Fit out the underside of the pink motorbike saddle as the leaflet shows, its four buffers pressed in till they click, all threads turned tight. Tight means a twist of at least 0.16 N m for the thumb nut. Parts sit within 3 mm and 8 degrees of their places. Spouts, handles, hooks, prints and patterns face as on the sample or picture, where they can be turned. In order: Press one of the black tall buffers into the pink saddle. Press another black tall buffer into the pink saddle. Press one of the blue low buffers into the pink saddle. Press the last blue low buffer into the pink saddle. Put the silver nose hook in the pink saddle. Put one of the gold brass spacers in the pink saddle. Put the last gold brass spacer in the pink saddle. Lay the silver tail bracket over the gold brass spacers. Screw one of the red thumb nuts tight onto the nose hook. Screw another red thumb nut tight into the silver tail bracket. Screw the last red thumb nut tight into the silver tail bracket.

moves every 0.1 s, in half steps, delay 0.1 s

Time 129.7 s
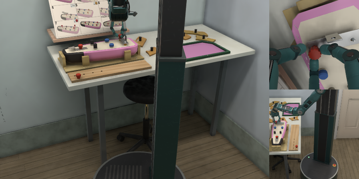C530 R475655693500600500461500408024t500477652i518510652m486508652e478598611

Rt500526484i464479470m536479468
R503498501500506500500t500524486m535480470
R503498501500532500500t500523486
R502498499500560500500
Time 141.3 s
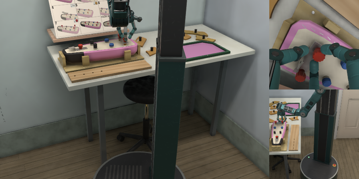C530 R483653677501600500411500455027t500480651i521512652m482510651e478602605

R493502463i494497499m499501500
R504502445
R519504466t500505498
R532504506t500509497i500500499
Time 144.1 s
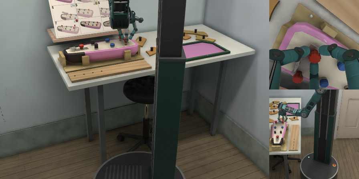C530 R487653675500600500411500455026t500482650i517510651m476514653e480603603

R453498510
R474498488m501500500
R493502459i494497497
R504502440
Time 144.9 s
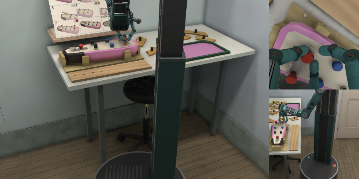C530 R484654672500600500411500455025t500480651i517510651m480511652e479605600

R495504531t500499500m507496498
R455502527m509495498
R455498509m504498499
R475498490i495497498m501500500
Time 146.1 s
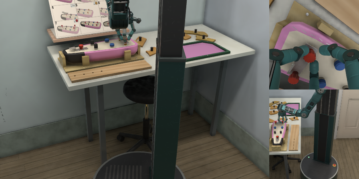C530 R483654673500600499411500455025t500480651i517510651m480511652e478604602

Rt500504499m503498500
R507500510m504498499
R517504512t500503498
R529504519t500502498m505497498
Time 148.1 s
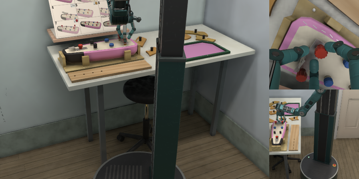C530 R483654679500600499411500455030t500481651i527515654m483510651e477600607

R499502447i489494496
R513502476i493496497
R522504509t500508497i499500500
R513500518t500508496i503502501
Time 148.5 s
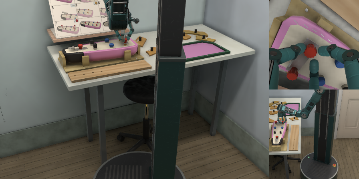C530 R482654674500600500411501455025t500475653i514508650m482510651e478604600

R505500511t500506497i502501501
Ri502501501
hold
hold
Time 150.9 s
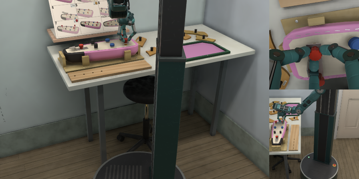C530 R484655676500600500403500525020t500483650i518511652m485509652e477595615

Rt500498500i501500499m499501500
R500498500500492500500m499501500
R500500500500454500500
R499502498500416500500i500500499
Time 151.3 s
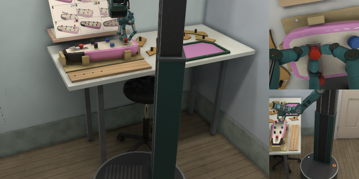C530 R484654676500600500403500524025t500480650i520511652m483510652e477595615

R500500496500396500500t500501499
R501498497500392500500t500501500m499501500
R502500499500392500500t500500501m498501500
R502502499502400499500t500497503i500500502m501499501
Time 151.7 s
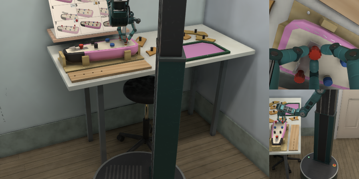C530 R484654676500600499411499455025t500481650i520511651m483510652e479603604

R500502500502438499500t500500502i499499501m503498500
R500502500500478500500t500502501i498499501m504498500
Rt500504500i496498500m499500500
Rt500504500i496498500
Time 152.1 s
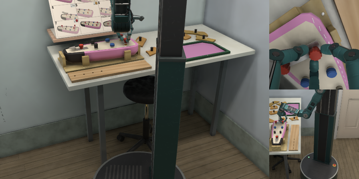C530 R484655676500600500442500419025t500480652i519511652m483510653e481606597

Rt500504500i501500500
Rt500500499i499499499m502499499
Rt500511494i484491491m517490491
R499502498500506500500t500520488i472484482m528484482
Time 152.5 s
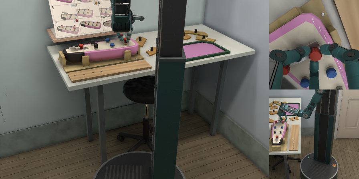C530 R484655676500600500442500419023t500483652i518510652m482510653e481606597

R500500500500536500500t500521488i472484481m528484481
R500500500500566500500t500522488i471483480m529483480
R500498500500580500500t500524485i468481476m532482476
R498498501500580500500t500526483i465480472m535480472
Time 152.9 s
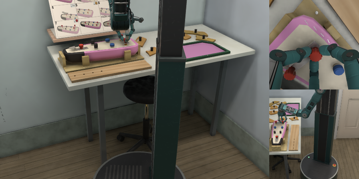C530 R484655676500600500419499441018t500485651i517510651m484509652e480605600

R499498503501552497500t500527482i463479470m536479470
hold
R497498504500506500500
hold
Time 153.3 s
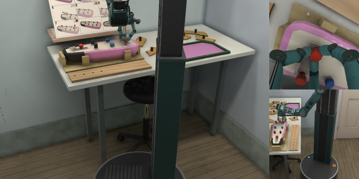C530 R484655676501600500406501467018t500486650i517510651m485509651e478602605

hold
Rt500521488i471483480m528484480
R496496502t500507497i489494495m511494495
Rt500499500i500500501m500500501
Rt500499500i501500500m499500500
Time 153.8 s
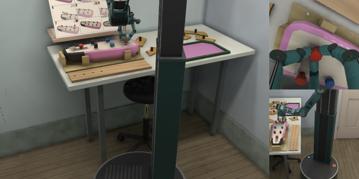C530 R484655676500600499405500468018t500485651i517510652m485509652e478601606

R498498501t500498499i501500499m499501499
R497496499t500498499i501500499m499501499
R498480487500500500500t500497499i502501499m497502499
R500460473500498500500t500498500m498501500
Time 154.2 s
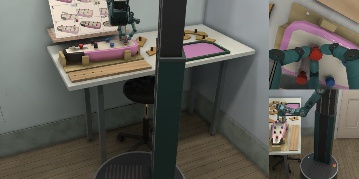C530 R484654676500600500405500469024t500482651i520511652m483510652e478601606

R500440455500496500500t500491501i507504500m493504500
R500428446500494500500t500485502i511506501m489507501
R500438455500494500500t500485502m489506501
R500458469
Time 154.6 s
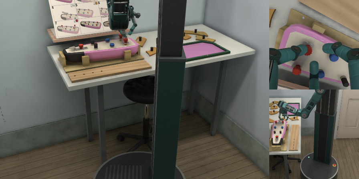C530 R484643668500600500406500466039t500473651i525514652m476514652e478605599

R501480484
Rm498501500
hold
hold
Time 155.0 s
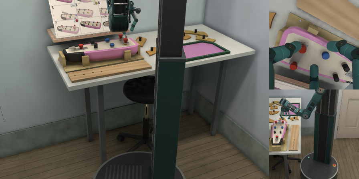C530 R484637663500600500406500465055t500464653i531518653m469518653e479606597

hold
hold
hold
hold
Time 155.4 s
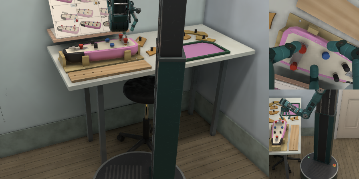C530 R484637663500600500406500465055t500464653i531518653m469518653e479606598

hold
hold
hold
hold
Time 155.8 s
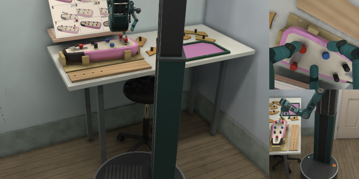C530 R484637663500600500406500465055t500464653i531518653m469518653e479606598

hold
hold
hold
hold
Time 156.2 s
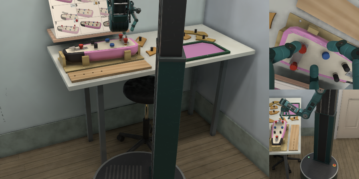C530 R484637663500600500406500465055t500464653i531518653m469518653e479606598

done
